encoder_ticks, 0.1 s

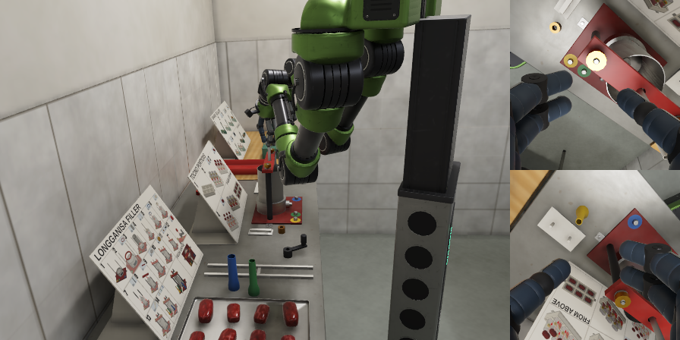R joints 37 29 111 11 -101 169, 520 -527 1129, 0 0 -100, -94 34 0, 39, tips 0 -29 145, 12 28 147, -12 28 147. L joints -52 36 97 -11 -94 -167, 462 -238 1128, 0 0 -100, 82 -57 0, 36, tips 0 27 145, 12 -26 147, -12 -26 146. Torso joints 687. Base. Camera -197 1053 1567, 45 -82 -36, -88 -47 -5
2470,2376,3307,2173,903,3969,39,0,-29,145,12,28,147,-12,28,147,1451,2456,3153,1920,976,147,36,0,27,145,12,-26,147,-12,-26,146,687,0,0,2048

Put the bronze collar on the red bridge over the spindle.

2471,2376,3305,2174,904,3968,39,0,-29,145,12,28,147,-12,28,147,1450,2457,3151,1919,977,147,36,0,27,145,12,-27,147,-12,-27,147,687,-22,-45,2109
